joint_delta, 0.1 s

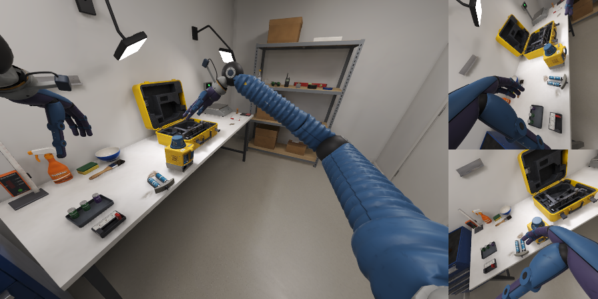R joints 85 43 -55 97 -82 76 -104, 735 -97 447, -32 76 -57, 91 8 -40, 116, tips 15 -27 139, 24 111 142, 6 111 142, -9 31 71. L joints 102 57 -67 125 78 -98 64, 588 235 436, 0 0 -100, -100 0 0, 116, tips 15 27 139, 23 -111 142, 6 -111 142, -10 -112 137. Torso joints 353. Camera 102 -30 625, 82 -29 -49, -33 -94 2

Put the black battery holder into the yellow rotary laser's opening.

R466497497505620404624500t500500500m500500500r500500500
